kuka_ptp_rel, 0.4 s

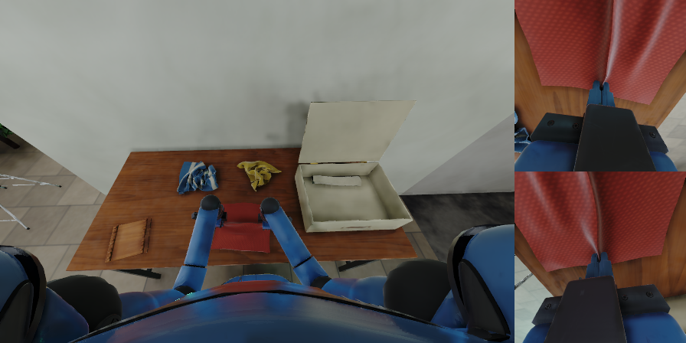R joints -26 -2 98 0 -95 -59, 395 -64 29, 2 0 -100, 100 -9 2, 5. L joints -8 -3 99 0 -95 -87, 416 168 28, 2 0 -100, -100 9 -2, 5. Torso joints 756. Base. Camera 105 -3 873, 60 -3 -80, -4 -100 0

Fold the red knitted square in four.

R: PTP_REL {A1 -0.81, A2 -0.95, A3 7.60, A4 -1.80, A5 -4.26, A6 -0.03}
R: GRIP(0.0)
L: PTP_REL {A1 -0.11, A2 -1.66, A3 8.28, A4 -0.27, A5 -3.71, A6 0.45}
L: GRIP(0.0)
